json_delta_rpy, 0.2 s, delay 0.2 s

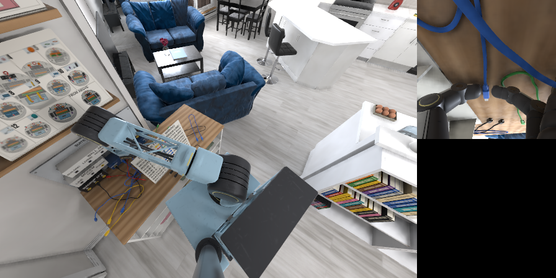R 685 178 830, 6 -40 -91, 100 3 6, 17, tips 0 -21 158, 30 125 157, 0 19 160, -30 125 157. Base. Camera -7 158 1898, 41 -35 -84, -65 -76 0

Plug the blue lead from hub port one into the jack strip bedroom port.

{"arm": {"position": {"x": -0.1, "y": -0.2, "z": -1.2}, "index": {"index_x": 0.0, "index_y": 1.7, "index_z": -1.7}}}
